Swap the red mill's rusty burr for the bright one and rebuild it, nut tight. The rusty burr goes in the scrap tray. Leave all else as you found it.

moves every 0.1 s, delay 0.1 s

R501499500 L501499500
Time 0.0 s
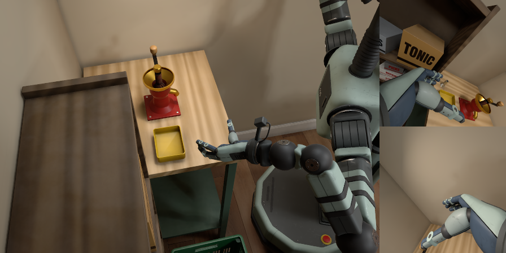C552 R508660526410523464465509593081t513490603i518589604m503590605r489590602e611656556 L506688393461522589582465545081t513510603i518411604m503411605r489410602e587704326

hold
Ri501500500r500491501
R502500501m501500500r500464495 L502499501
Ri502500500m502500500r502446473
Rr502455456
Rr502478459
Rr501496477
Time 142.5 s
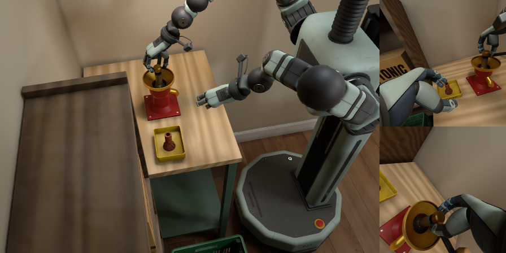C552 R462710482501600500405500468030t513518605i520560605m505561605r491534555e538619515 L504704441476582552592501540042t513488604i520434605m505434605r491466555e557627374

R501499500500490501500t500504500i500497500
R502499499t500503499m500498499
R502499499500501500500t501514496i499492498m500494498r500500498
R502500499500508499500t502525490i498486495m500488494
R502499499500517499500t503530487i498483494m500486494r500500498
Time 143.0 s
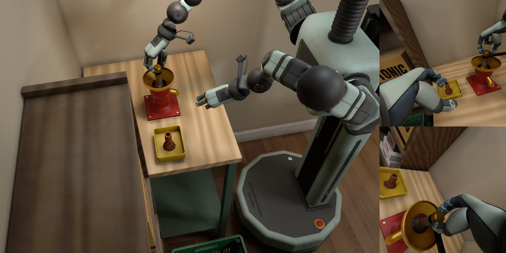C552 R462709482500600500415500447023t513522604i520558606m505557605r491534555e537621520 L504704440476582552592501540042t513488604i520434605m505434605r491466555e557627374

R502499499500527500500t504529487m499486494r500500498
R502499498500533500500t506532485i498482494m499483493r500500498
R501499499500536500500r500500498
R501499499500537500500t511531485m500483492r500500498
R501499500500536500500t514529487i496486495m499483493r500500498
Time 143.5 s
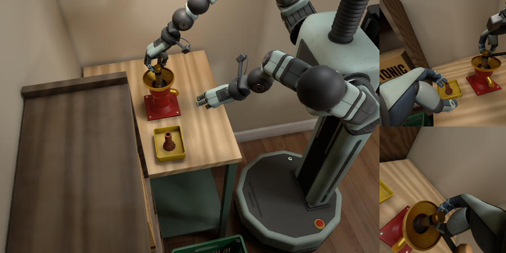C552 R462710482501600499401500486017t506526603i521555605m505556605r491534552e539618508 L504704440476582552592501540042t513488604i520434605m505434605r491466555e557627374

R502499500500534500500t517525490i496489496m498486494r500500498
R502498501500523500500t520520494i497493498m498489496r500501498
Rt520515496i498496498m499491497r500501498
Rt518510498i498497499m499493498r500501498
Rt516507499i498498499m499494498
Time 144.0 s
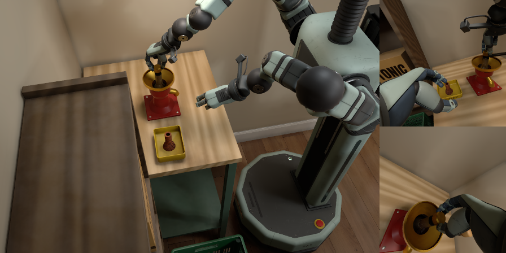C552 R462710482500600500407500537016t501526602i521553605m506557605r491535549e538620496 L504704440476582552592501540042t513488604i520434605m505434605r491466555e557627374

Rt510504500i498497499m499496499
Rt500501500i500497500m501502501
Rt495500499i501497499m501504501r500500501
Rt496500499i501498499m501505501
Rt498499499i500499499
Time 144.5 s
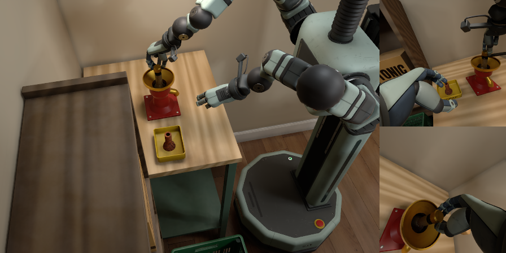C552 R462710483500600500407500538018t504525603i521557606m505555605r491535547e538620496 L504704441476582552592501540042t513488604i520434605m505434605r491466555e557627374

Rt500499500m500503500
Rt500497500i500502500m500504500
Rt504491501i500506500m500508500r500499502
Rt508487502i499511500m500510500r500499504
Rt508490502i499508500m500506500r500499505
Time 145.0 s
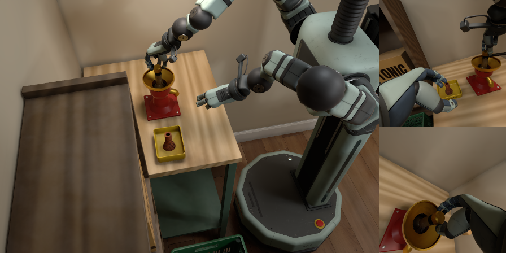C552 R462709482500600499407500537026t503522603i521559605m506561605r491535549e538620496 L504704440476582552591501540042t513488604i520434605m505434605r491466555e557627374

Rt506495501i499503500m500502500r500499505
Rt504499500m500498500
Rt502499500i499500500m500499500
R501496500t502498500i500502500m500501500r500500501
R502492500
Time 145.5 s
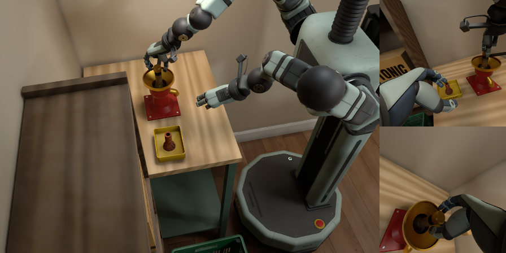C552 R462709482500600500407500537041t512513604i520566605m506566605r491534555e538620496 L504704440476582552592501540042t513488604i520434605m505434605r491466555e557627374

R503484500
R504479501499501501500
R510477502496502503500
R517477504492503504500
R525479506489504506500
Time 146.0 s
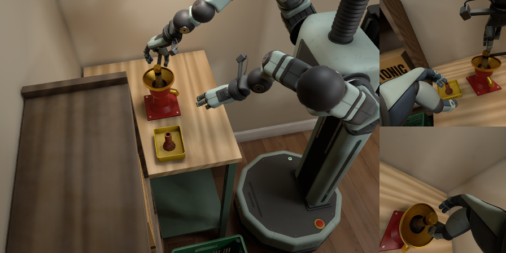C552 R464702482498600497408499539044t513511604i520568605m506568605r491534555e543616498 L504704440476582552592501540042t513488604i520434605m505434605r491466555e557627374

R530482507486505508500
R534484508484505509500e529488540
R534486508484505509500e529492542
R531488506485505508500e521500546
R528489505487505506500e508513558
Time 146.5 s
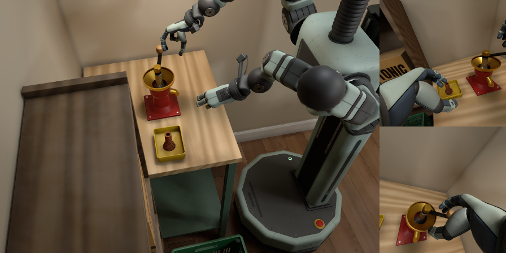C552 R478692485484595473412498547045t513511604i520568605m506568605r491534555e558608517 L505704440476582552592501540042t513488604i520434605m505434605r491466555e557627374

R520491504491504505500e499518551
R513495504495503503500e498514532
R507497501497501501500
hold
hold
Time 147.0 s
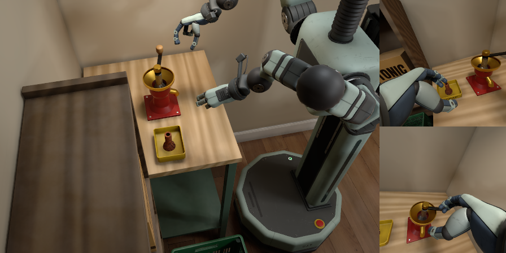C552 R487689487475588460415500552045t513511604i520568605m506568605r491534555e560614537 L504704441476582552592501540042t513488604i520434605m505434605r491466555e556627374

hold
hold
hold
hold
hold
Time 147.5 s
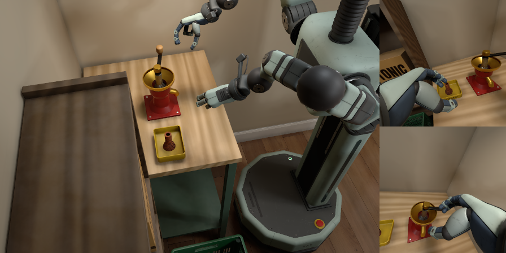C552 R487688487475588460415500552045t513511604i520568605m506568605r491534555e560614538 L504704441476582552592501540042t513488604i520434605m505434605r491466555e557627374

hold
hold
hold
hold
hold
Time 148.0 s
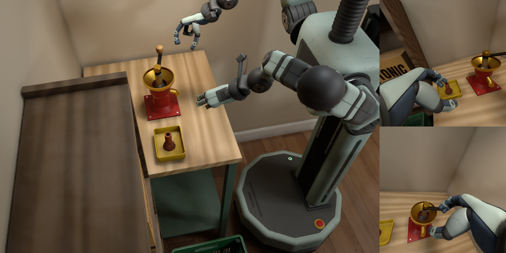C552 R487688487475588460415500552045t513511604i520568605m506568605r491534555e560614538 L504704440476582552592501540042t513488604i520434605m505434605r491466555e557627374

done
